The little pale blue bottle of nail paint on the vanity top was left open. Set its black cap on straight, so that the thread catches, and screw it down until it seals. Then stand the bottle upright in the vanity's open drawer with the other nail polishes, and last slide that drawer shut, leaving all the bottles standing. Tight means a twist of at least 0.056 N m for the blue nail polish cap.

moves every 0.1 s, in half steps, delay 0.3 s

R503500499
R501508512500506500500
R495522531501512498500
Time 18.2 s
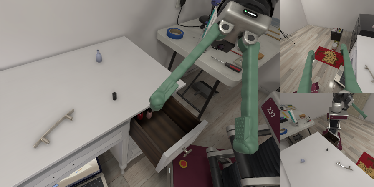C547 R521539276460546421408484537096e606440317

R488538555500522496500
R483552574501530494500
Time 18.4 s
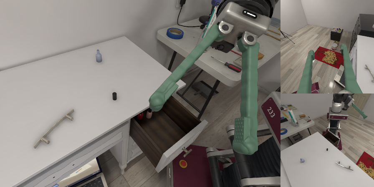C547 R521539276460546421409484537096e605440317

R482562585501534494500
R480566588501536494500
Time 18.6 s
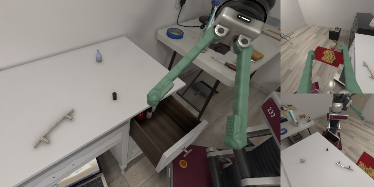C547 R520542280455546423411485543096e605441318

R480566588499536493500
R480566588500538491500
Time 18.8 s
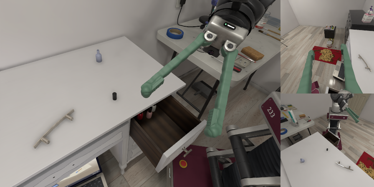C547 R518549289448548429416487553096e602442320

R480564588501538494500
R481564587501536494500
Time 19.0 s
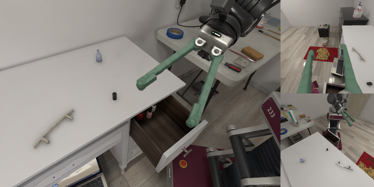C547 R515556298440549437424489564096e598445324

R482566589499536493500
R482566589499538493500
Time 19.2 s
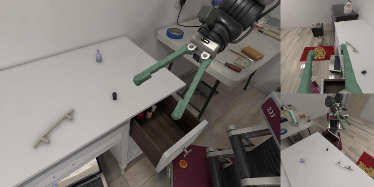C547 R513563308433551446433492574096e593449328

R483564588498538495500
R483564588498538495496
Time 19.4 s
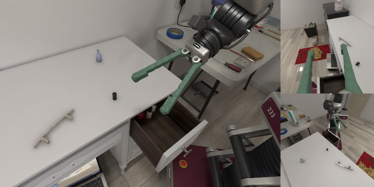C547 R511571318428552455444493582096e588452331

R480566588496538494500
R477568585496536494469
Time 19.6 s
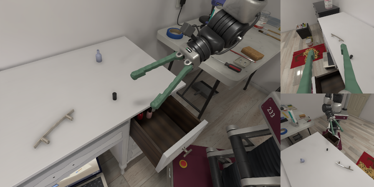C547 R508578327423554465455495589096e584457335

R472570569498530495500
R461572550500524496468
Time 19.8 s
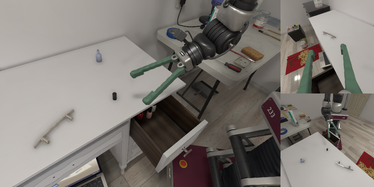C547 R506585337420555475468497595092e579463338

R458562526499514497500
R466544505500506500500
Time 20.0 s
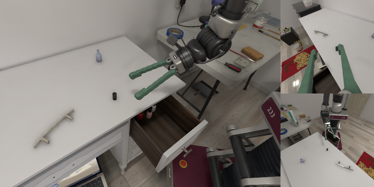C547 R503593346419556484480500598066e574469341

R482524500
R495508497
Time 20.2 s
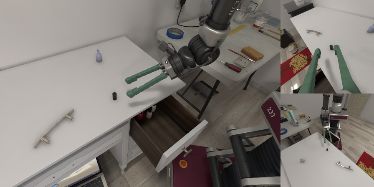C547 R498601351419558490487500599046e569476343

hold
hold
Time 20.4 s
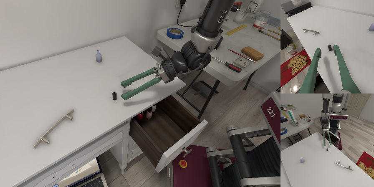C547 R495605351419558491489500599046e566481343

hold
hold
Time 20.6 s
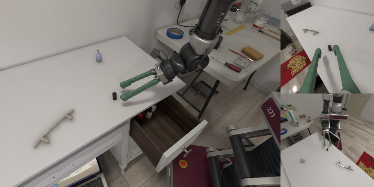C547 R494606351419557491489500599046e565482343

hold
R504496500
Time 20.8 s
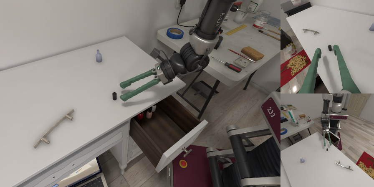C547 R495606351419558491489500599046e565482343

hold
hold
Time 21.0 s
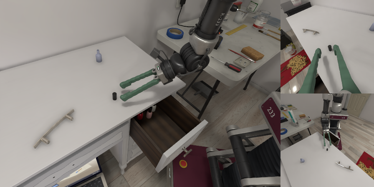C547 R494606351419558491489500599046e565482343

hold
R491508504
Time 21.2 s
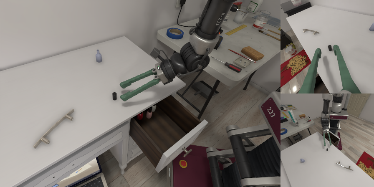C547 R495606351419558491489500599046e565482343

R479520507500500500492
R467530508
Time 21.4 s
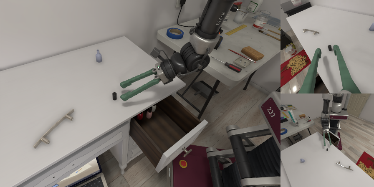C547 R495605351419558491489500599046e565482343

R462532505500500500491
R470524501
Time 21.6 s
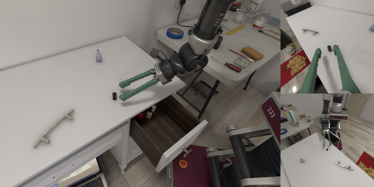C547 R493607352419557491489500599046e564483343

R479516498
hold
